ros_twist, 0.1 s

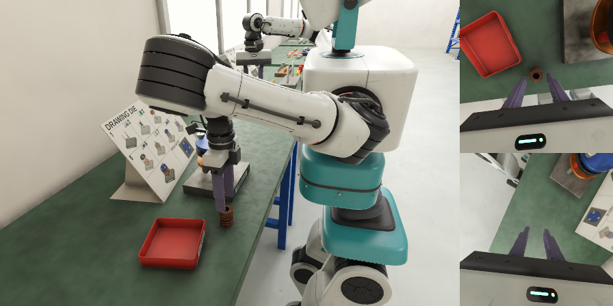R 352 -336 1074, 0 1 -100, 95 31 1, 38. L 324 141 925, 0 0 -100, -6 -100 0, 54. Base. Camera 112 724 1394, 28 -84 -47, -96 -29 -5

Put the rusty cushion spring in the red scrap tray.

right_twist: {linear: {x: -0.001, y: -0.010, z: -0.002}, angular: {x: 0.00, y: 0.00, z: 0.00}}
right_gripper: {position: 0.038}
left_twist: {linear: {x: 0.000, y: 0.000, z: 0.000}, angular: {x: 0.00, y: 0.00, z: 0.00}}
left_gripper: {position: 0.054}
cmd_vel: {linear: {x: 0.000, y: 0.000}, angular: {z: 0.00}}
